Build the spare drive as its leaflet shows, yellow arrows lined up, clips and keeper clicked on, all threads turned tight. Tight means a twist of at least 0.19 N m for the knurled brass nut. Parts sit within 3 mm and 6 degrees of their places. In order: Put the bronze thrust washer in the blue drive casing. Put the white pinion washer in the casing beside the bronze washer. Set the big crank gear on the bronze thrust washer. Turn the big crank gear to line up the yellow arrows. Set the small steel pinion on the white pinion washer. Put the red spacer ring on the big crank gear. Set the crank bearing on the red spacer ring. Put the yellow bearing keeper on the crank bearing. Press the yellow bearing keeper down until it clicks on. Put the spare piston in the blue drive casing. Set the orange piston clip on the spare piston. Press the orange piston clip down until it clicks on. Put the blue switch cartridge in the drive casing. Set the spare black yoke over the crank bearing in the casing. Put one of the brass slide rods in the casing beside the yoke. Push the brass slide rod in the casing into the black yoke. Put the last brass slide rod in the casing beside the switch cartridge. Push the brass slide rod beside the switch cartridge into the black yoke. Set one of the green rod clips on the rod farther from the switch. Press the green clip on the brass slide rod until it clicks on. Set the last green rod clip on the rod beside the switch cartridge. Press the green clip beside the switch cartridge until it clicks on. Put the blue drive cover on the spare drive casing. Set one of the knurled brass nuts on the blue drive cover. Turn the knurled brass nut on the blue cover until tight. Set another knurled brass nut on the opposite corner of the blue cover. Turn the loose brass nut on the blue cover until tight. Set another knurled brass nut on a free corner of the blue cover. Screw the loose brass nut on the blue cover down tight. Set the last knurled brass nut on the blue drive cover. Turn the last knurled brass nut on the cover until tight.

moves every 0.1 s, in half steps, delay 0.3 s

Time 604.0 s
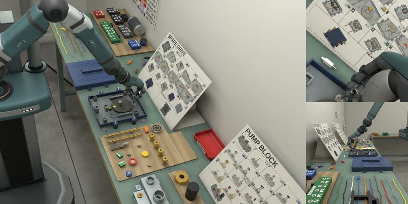C541 R508756548503600501594497534007t515535624i524557626m506559625e430635515

R498518498
R498520498
R498520498
R498514500
hold
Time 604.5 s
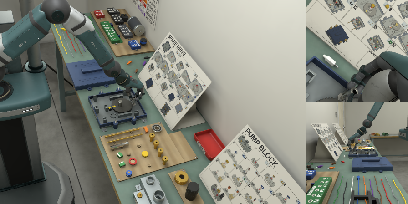C541 R508760548503600501594496534007t515535624i524557626m506559625e432637516

hold
hold
hold
R500500498t500507498i499495498m500496498
Rt500502499i500498499m500499499
Rt500499500i500501500m500501500
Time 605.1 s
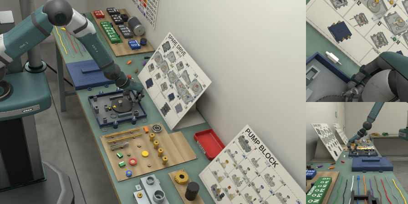C541 R508762548503600501594496534007t515535624i524557626m506559625e433638517

Rt500497500i500503500m500503500
Rt500495500i500505500m500505500
Rt500495500i500507500m500505500
Rt500497500i499505500m500503500
hold
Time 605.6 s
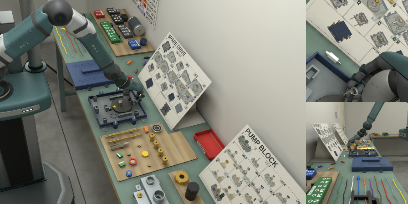C541 R508762548503600501594497534013t515533624i524560626m506561625e433638517

Ri499500500
Ri500499500m501500500
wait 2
R498488500
R498474500
R500458500
R502446498
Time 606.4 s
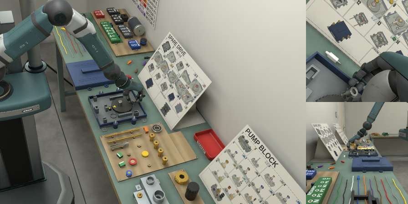C541 R508762548503600501594497534021t515529624i524564626m507565625e433638517

R503444488500502500500
R503446472500506500500t500494500i500507500m500506500
R510460439500512500500t500488500i500512500m500512500
R516476412500516500500i500511500
R518490396500520502500
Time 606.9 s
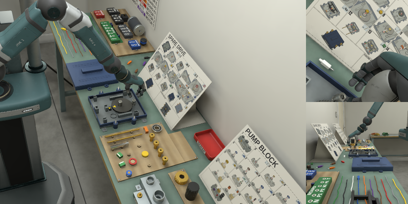C541 R509750546504600501594496533021t515529624i524565626m507565625e426630513

R520496392500522502500
R520498392500522500500
R519498390498520500500
R519500390498520500500
R519500388500522500500
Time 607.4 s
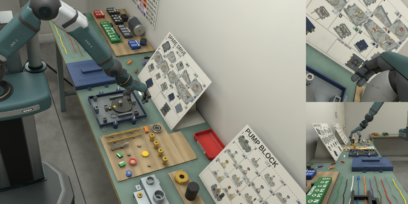C541 R513745523503600501599497517044t515517624i524577626m507577625e426628503

R519500388500522500500
R519500390498520500500
R519500390498520500500
R517500388500520500500
R517498388500520500500
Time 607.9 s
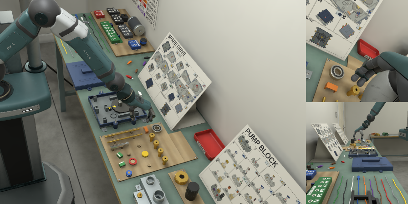C541 R517745498503600500600497500045t515517624i524577626m507577625e427628494

R517500388500520500500
R517500390500518500500
R517500390498518500500
R517500390498518500500
R517500390500518500500
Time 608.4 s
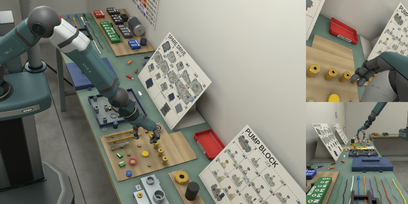C541 R523745468502600500598498480045t515517624i524577626m507577625e430633481

R517500390500516498500
R517500390498516498500
R518498392500516500500
R516500394500514500500
R514504400498512500500
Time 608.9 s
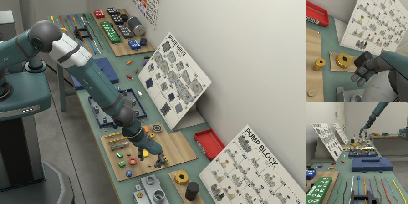C541 R528746440502600499594498465045t515517624i524577626m507577625e433640470

R513508410498512498500
R510510435500508498500
R504512463500506498500
R500508484
hold
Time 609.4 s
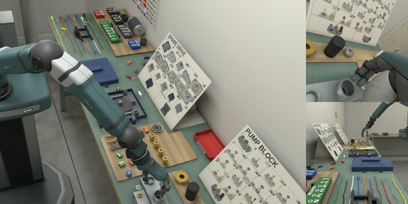C541 R531746417502600499589498455045t515517624i524577626m507577625e436648461

hold
hold
B499500500
B493500500
B480500500
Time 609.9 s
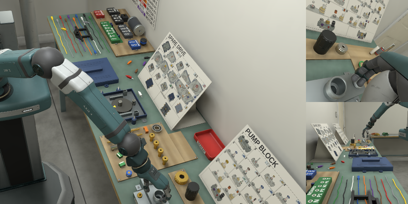C541 R532748412502600499588498452045t515517624i524577626m507577625e437651459

B465500500
B453500500
B444500500
B438500500
B437500501
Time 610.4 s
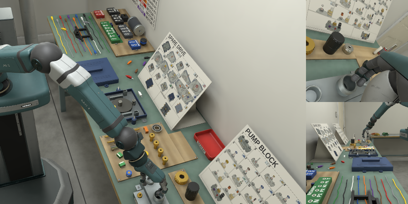C541 R528748421502600499588498452045t515517624i524577626m507577625e434651466

B439500501
B445500500
B455500500
B468500500
B482500500
